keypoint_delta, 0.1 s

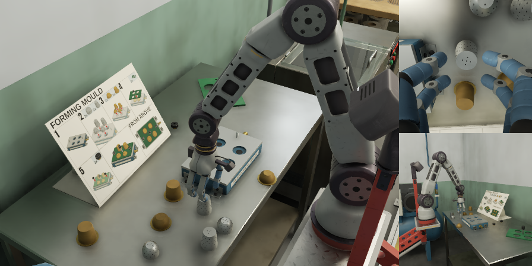R 17 890 924, 0 100 0, -52 0 -85, 46, tips 18 -31 147, 18 30 146, -18 30 146, -18 -30 146. Base. Camera 981, 0 60 80, 100 0 0

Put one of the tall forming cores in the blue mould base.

R498506497501500504496499496t500500500i500502500m500502500r500498500 B500500500
